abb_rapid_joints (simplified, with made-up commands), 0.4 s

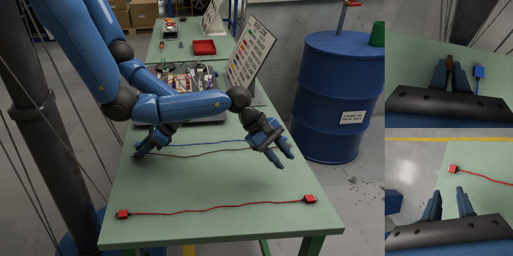R joints 9 10 85 -22 -59 -107, 610 -371 104, 52 -41 -75, -85 -32 -41, 32. L joints -52 23 51 32 -108 44, 204 -133 35, -72 10 -68, 14 99 -1, 18. Torso joints 830. Base. Camera 246 -902 634, 16 81 -56, 98 -22 -4
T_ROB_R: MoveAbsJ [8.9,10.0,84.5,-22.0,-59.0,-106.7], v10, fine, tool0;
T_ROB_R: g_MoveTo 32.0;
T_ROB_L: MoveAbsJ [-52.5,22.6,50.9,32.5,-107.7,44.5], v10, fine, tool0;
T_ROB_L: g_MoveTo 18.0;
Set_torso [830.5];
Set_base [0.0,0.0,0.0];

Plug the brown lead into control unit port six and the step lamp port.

T_ROB_R: MoveAbsJ [7.7,9.9,83.0,-22.3,-55.7,-110.4], v40, fine, tool0;
T_ROB_L: MoveAbsJ [-51.6,13.8,73.1,31.7,-111.0,40.3], v300, fine, tool0;
T_ROB_L: g_MoveTo 0.0;
Set_base [0.0,0.1,0.0];
